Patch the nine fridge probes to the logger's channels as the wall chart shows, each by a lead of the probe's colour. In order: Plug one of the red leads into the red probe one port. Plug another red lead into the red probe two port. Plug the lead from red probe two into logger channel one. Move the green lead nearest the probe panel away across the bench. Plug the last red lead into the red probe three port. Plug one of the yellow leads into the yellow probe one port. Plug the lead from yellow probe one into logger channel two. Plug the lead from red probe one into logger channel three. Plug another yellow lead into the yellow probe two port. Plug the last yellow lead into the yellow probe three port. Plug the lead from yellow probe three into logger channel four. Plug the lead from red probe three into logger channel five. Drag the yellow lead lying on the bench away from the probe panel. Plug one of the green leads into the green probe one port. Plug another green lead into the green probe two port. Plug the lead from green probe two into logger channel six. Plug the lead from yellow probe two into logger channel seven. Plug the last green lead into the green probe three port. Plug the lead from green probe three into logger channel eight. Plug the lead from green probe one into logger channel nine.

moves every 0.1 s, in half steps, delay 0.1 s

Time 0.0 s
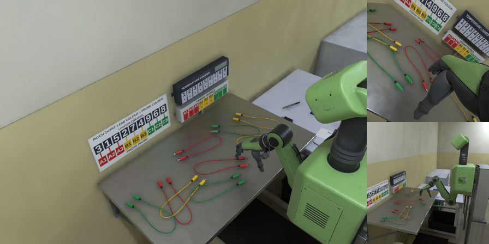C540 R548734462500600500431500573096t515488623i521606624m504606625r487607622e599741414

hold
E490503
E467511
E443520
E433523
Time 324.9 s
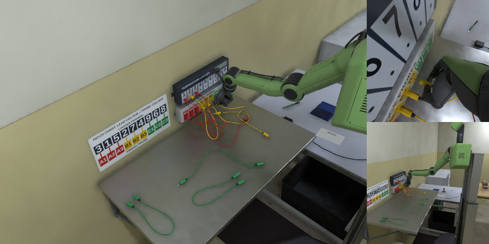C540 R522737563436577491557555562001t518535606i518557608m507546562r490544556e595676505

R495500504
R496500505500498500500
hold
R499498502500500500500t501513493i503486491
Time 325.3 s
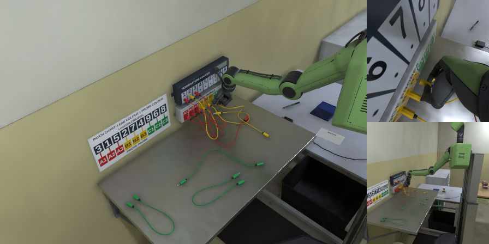C540 R522738564437577490556554562001t518535606i518557608m507546562r490544556e594675505

R497498500t502516491i504484489
Rt502518489i504482487
Rt502521487i505480485
R496498502t503523485i506478483
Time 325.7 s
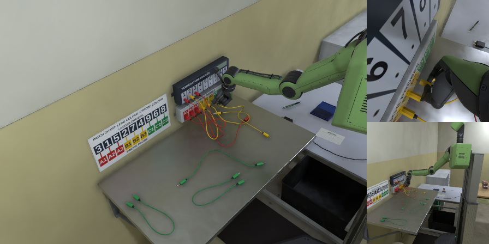C540 R522738564437577490557555562001t518535606i518557608m507546562r490544556e594675505

R495498504
R492498504
R491498506
R492496507
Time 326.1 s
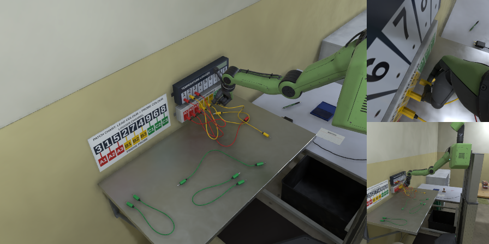C540 R521738564437577490557555562001t518535606i518557608m507546562r490544556e593674506

R492498507
hold
hold
hold
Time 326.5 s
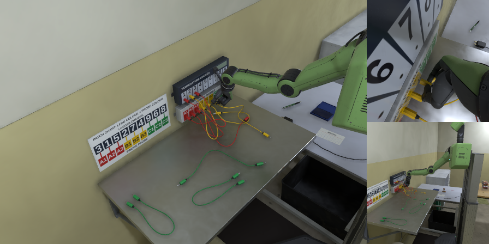C540 R521738564437577490557555562001t518535606i518557608m507546562r490544556e593673506

R494496505
hold
R488496509
R486496512
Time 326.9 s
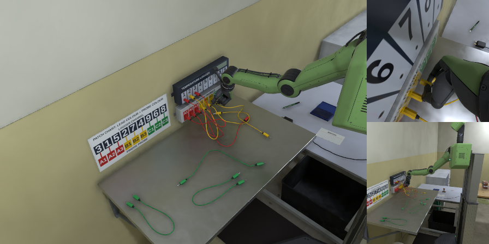C540 R521738564437577490557555562001t518535606i518557608m507546562r490544556e592673506

R483494512
R482494514500500503500
R481494516
R480494517
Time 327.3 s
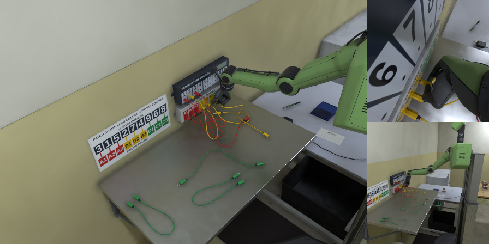C540 R520738565437577490557555561001t517536606i518557608m507546562r490544556e591671507

hold
hold
hold
R482494511498512506500
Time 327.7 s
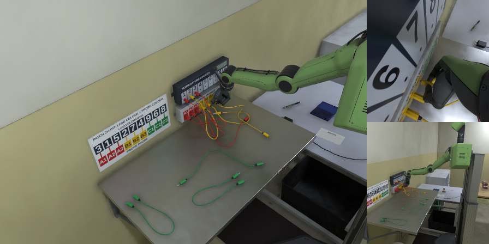C540 R520738565437577490557555561001t516536605i518557608m507546562r490544556e590670508

R482494511497524510500
R480494510498518509500
R480494513
R479494514500502503500
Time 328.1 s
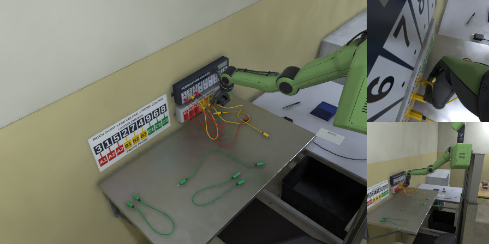C540 R519737565433574496561559553001t515536605i518558608m507546562r490544556e590671507

R476494515500500503500
R476492515
R476492515
hold
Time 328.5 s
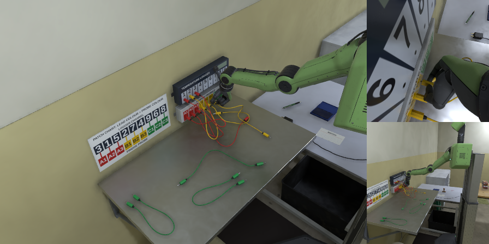C540 R519737565433574496561559552000t514536605i518558608m507546562r490544556e589670507

R478492516
hold
hold
R490496507
R497498500t505517490i504482488
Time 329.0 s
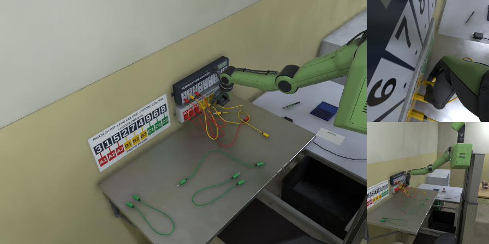C540 R519737565432574496561559552000t514536605i518558608m507546562r490544556e590671507

R498500499502500501500t501506497i501493497
Rt499499500i500501500
Rt500498500i500502500
R497502500t500497500i500502500
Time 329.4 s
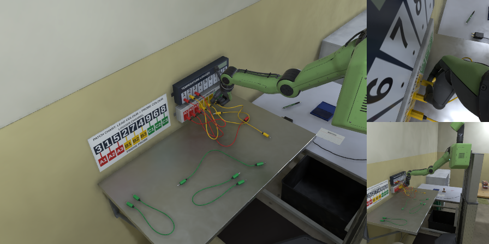C540 R519737565432573497561559553002t514535605i518560609m507546562r490544556e592673506

Rt500496500i500503500
R500502500t501494501i499504499m500499505r500498504
Rt502497501m500499506r500497506
R504500498t503499501m500500506r500497507
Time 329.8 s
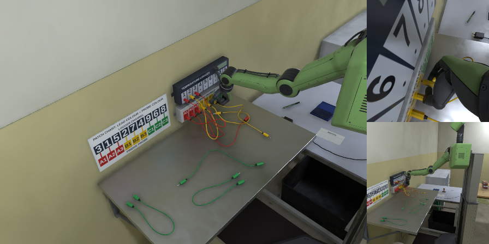C540 R519737565432573497561559553009t515530605i518564608m507545565r490542558e592673506

R508500493500500497500m500500506r500499506
R513500490i500499500m500499505
R515500486m500499504r500500502
R516500485500500497500r500500501
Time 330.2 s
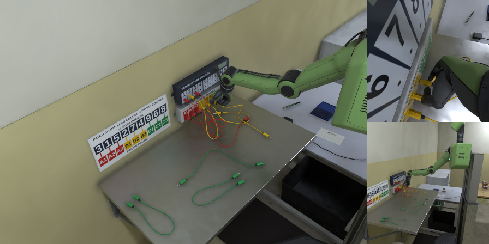C540 R521737564433574496561559553009t517530606i518564608m507544572r490540565e595676504

R510500487
R502500494
hold
Rt500504500i500496500
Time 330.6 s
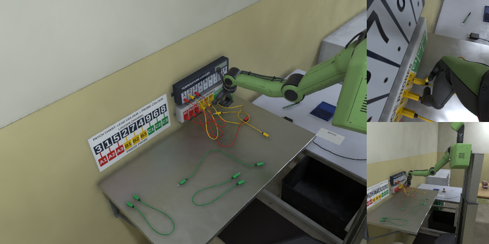C540 R523737562433574496562558553009t517530606i518564608m507544574r490540566e596677504

Rt500505500i500495500
hold
Ri500495500
Rt500501500i500495500
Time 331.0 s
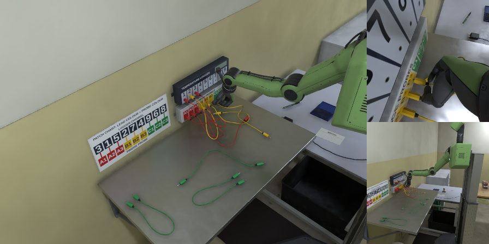C540 R523737562433574496562558553002t517534606i518559608m507544574r490540566e596677504

Rt500502500i500495500
Rt501502500i501495500
Rt501503500i501495499
Rt500499499i500499499
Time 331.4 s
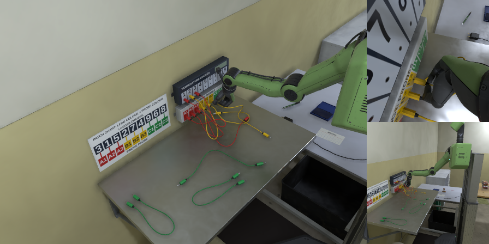C540 R523738562433574496562558553000t517536607i519554609m507544574r490540566e596677504

Rt501509495i502491494m500500499r500500499
Rt503518489i504483488m500500497r500500497
Rt503520488i504481486
Rt503521486i503480485m500500497r500500497
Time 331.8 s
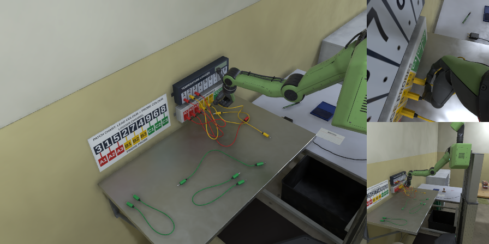C540 R523738562433574496562558553000t518538605i520552607m507544572r490540564e596677503

R496500502t503522485i504480484m500500497r500500497
R494498505500500500500m500500497
R491498506m500500497r500501497
R488498509i505479484m500500497r500501497
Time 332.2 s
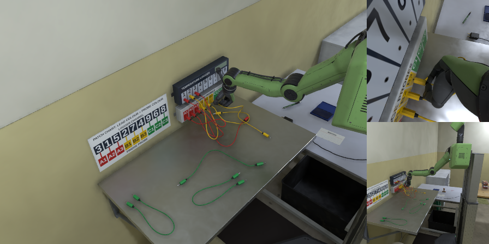C540 R523738562434575496562558552000t517539605i519552607m507544568r490540560e595677504

R487496510
R485496514t504521486m500500497r500501498
R482496514
R481494516500500503500
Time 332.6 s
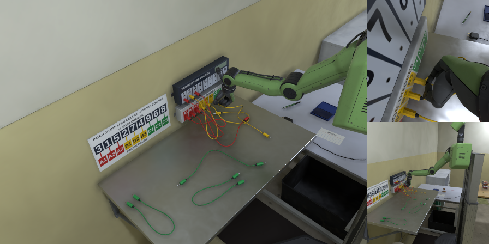C540 R522738563433574496562559552000t517539605i519552607m507544564r490542557e594675505

Rm500501499r500501499
hold
hold
R494498505
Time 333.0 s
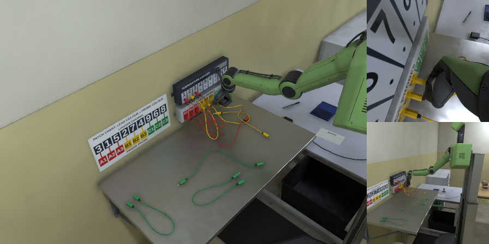C540 R522738563433574496562559552000t517539605i519552607m507545563r490543556e593675505

R500500497502498501500
R502500497
R502500494
Rt503515491i503486490m500500502r500499502
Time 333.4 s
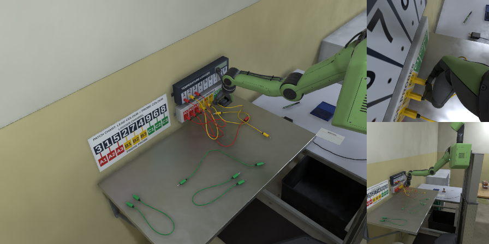C540 R522738563433574496562559553000t517539605i519552607m507545563r490543556e595677504

Rt501502498i500500497m500500504r500499505
R499498502500500500500t501490503i498513502m500498508r500498509
Rt501487504i498514502m499499508r500498507
R500500500t501488504i498513502r500499505
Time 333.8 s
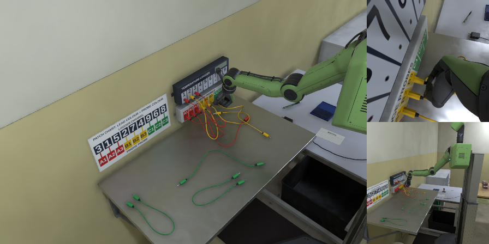C540 R522738562433574496562559553000t517536605i518558607m507543569r490541563e595677504

R503500500t500495500i499504500
Rt500500499m500500502
Ri500498500
hold
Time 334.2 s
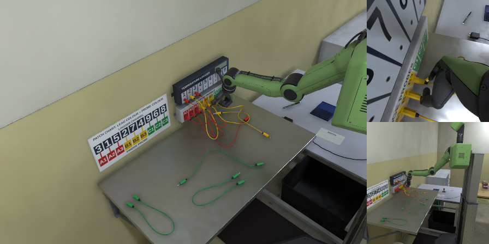C540 R522738562433574496562558552010t518529607i517565608m506543573r490540566e596677504

hold
R507492498
R518482496501502498500
R528478493503502500500
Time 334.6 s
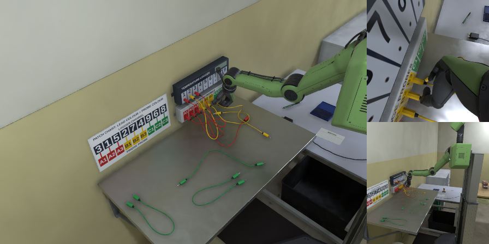C540 R524736562434575497563558552009t518529606i517565608m506543574r490540566e598679503

R537478490506500499500
R555478496510500500500
R572476514518502503500
R580476547531498508500
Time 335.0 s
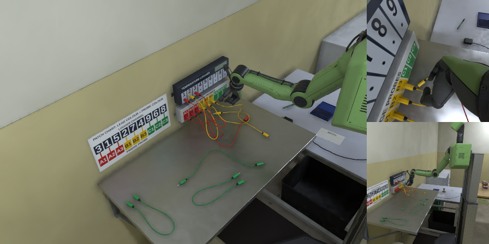C540 R535731562433574503563554556009t518529606i517565608m506543574r490540566e610686501

R578474576540494513500
R573464590546490515500
R569454592550486517500
R563442582551480516500
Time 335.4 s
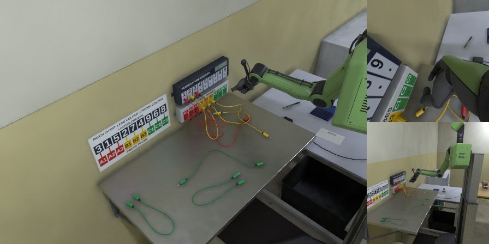C540 R550723580425563520553539575009t518529606i517565608m506543574r490540566e631688506

R557432568550474513500
R547422550550470513500
R538420536546466512500
R528418519544462511500
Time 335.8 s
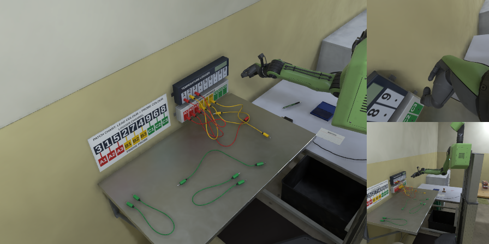C540 R560708592415548523532512594009t518529606i517565608m506543574r490540566e651682513

R522420501540458510500
R515424484537456508500
R508428469535452506500
R505434454531450506500
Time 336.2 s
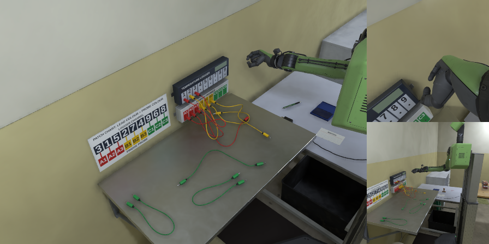C540 R563691588408539506501486599009t518529606i517565608m506543574r490540566e667670519

R503442442526448505500
R503448430523446502500
R505454421520444503500
R511460413516442502500
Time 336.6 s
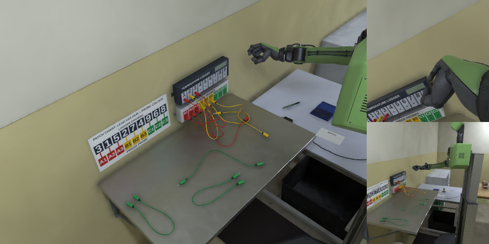C540 R564680573410538478465469588009t518529606i517565608m506543574r490540566e676657525

R514464408513442500500
R520470407510444500500
R523476412507446498500
R522482431504458498500
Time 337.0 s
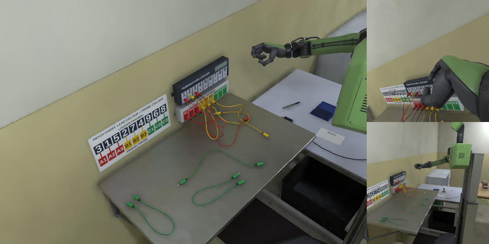C540 R569674553426541447433463565009t518529606i517565608m506543574r490540566e680643530

R517486450501470498500
R509494474500484500500
R504498491
hold
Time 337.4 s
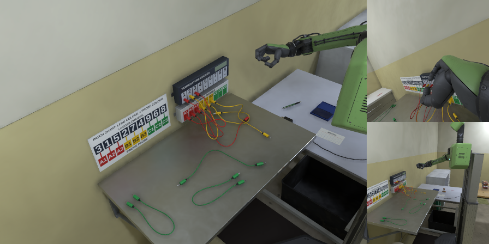C540 R571673546434542437425463554009t518529606i517565608m506543574r490540566e680638531

hold
B500500501
B500500511
B500500528
R497498498 B500500542
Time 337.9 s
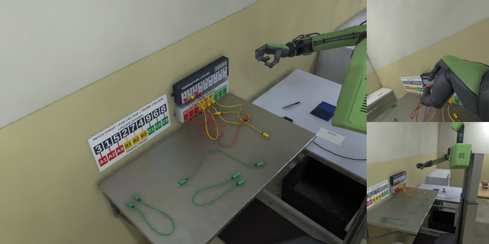C540 R569673545435542436424463553009t518529606i517565608m506543574r490540566e676638533

B500500545
B500500534
B500500516
R504500501
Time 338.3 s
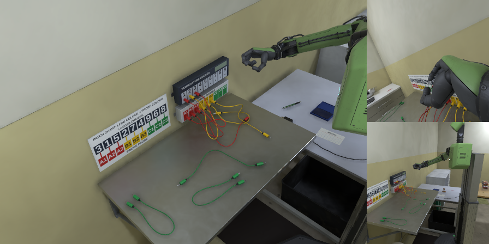C540 R554673537443542429418463544009t518529606i517565608m506543574r490540566e664638537

hold
hold
hold
hold
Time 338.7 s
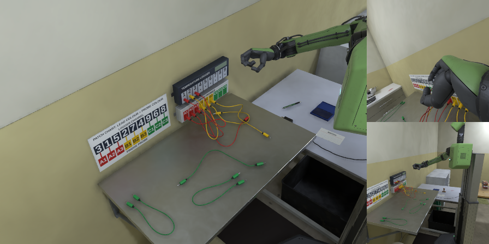C540 R555672538443542430418463544009t518529606i517565608m506543574r490540566e665638537

hold
hold
hold
R500502500
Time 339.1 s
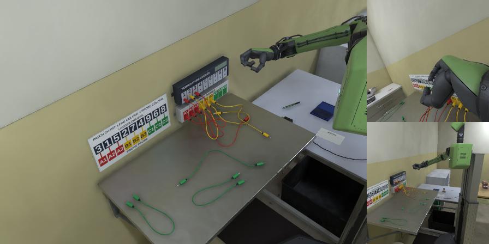C540 R555672538443542430418463544009t518529606i517565608m506543574r490540566e665638537

R499510499e500510500
R499520499e500520500
R500528500e500528500
R499534501e500536500
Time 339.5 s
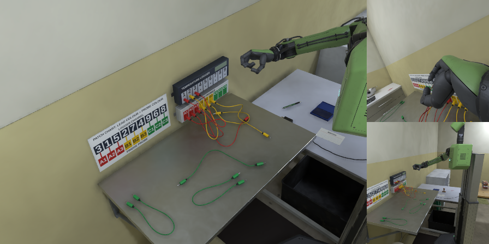C540 R555675537443542430418463544009t518529606i517565608m506543574r490540566e665642537

R499544501e500544500
R499552499e501550499
R499560499e504554496
R499556499e503552497
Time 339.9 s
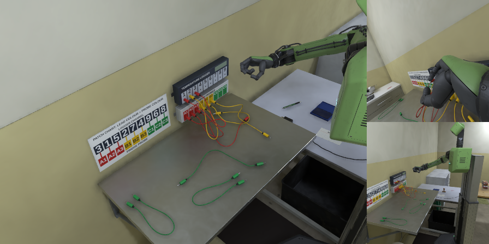C540 R555685538442542430419463545009t518529606i517565608m506543574r490540566e665652537

R499548501e500546500
R496548501e500546500
R496548501e500546500
R497548500e500546500
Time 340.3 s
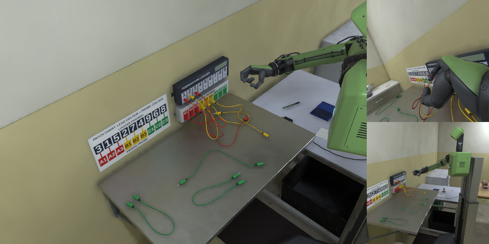C540 R555696538442542430419463545009t518529606i517565608m506543574r490540566e665663536

R497546500e500546500
R497548500e500546500
R497548500e500546500
R497548500e500546500
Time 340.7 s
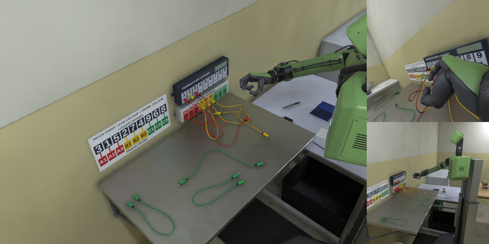C540 R555706537442542430419463545009t518529606i517565608m506543574r490540566e665672537

R497550500e501548499
R497548500e500546500
R497548500e500546500
R497548500e500546500
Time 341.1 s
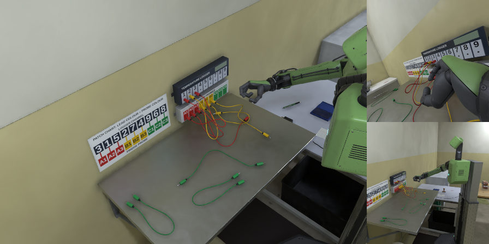C540 R555716537442542430419463545009t518529606i517565608m506543574r490540566e665683536

R497548500e500546500
R499548501e500546500
R499548501e500546500
R497548500e500546500
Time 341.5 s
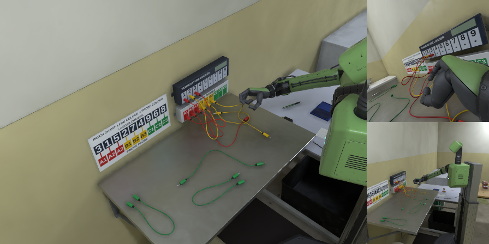C540 R555726538442542430419463545009t518529606i517565608m506543574r490540566e665692537

R497546500e500546500
R497542500e499542501
R497534500e497536503
R497524500e499526501
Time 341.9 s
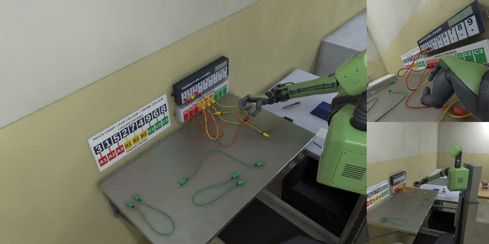C540 R555735538443542430419463545009t518529606i517565608m506543574r490540566e665702537

R500512500
hold
hold
hold
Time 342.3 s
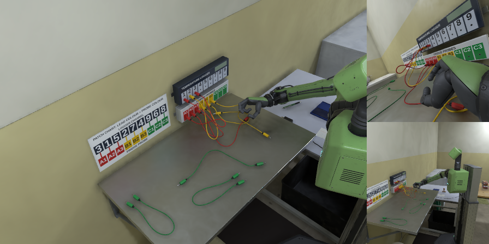C540 R555737538443542430418463544009t518529606i517565608m506543574r490540566e665703537

hold
R504498499508494497500
R510494496517486494500
R517490494525476488500
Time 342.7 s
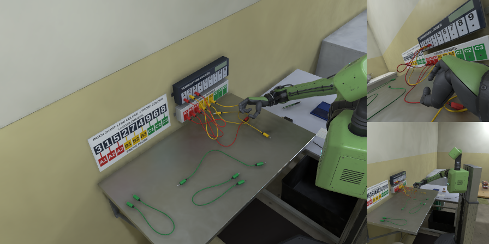C540 R556737537447547430416462538009t518529606i517565608m506543574r490540566e664699538

R520488491531468486500
R520486488534462485500
R520486486534460485500
R518486484534458483500
